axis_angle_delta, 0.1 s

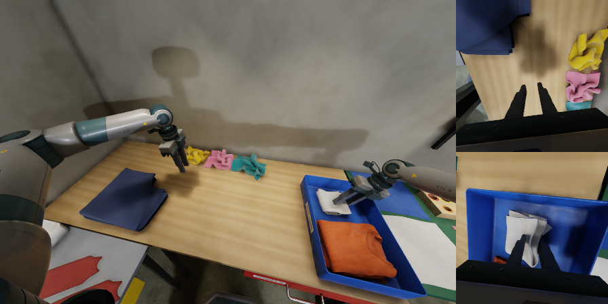R 603 -441 31, 1 34 -94, -3 -94 -34, 33. L 588 294 168, 0 -14 -99, 100 0 0, 30. Base. Camera 139 13 678, 75 13 -65, 16 -99 0

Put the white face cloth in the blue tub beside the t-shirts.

right position: 0.0 -1.0 0.0; rotation: -1.00 0.04 0.01 5.1; gripper: 4.8
left position: 0.0 0.0 0.0; rotation: -1.00 -0.07 -0.01 0.1
base: 0.0 0.0 0.0
